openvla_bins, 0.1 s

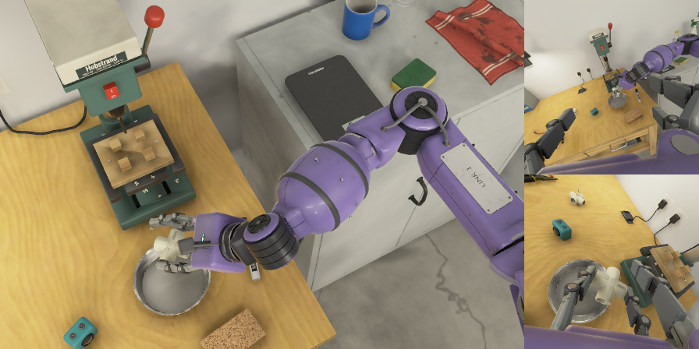R -168 128 1057, -74 10 67, 9 -97 25, 61. L -21 308 628, -33 -58 74, 94 -24 23, 128. Camera 1119, -1 -49 -87

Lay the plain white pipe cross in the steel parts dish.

131 134 128 127 123 116 102 128 128 128 128 128 128 255
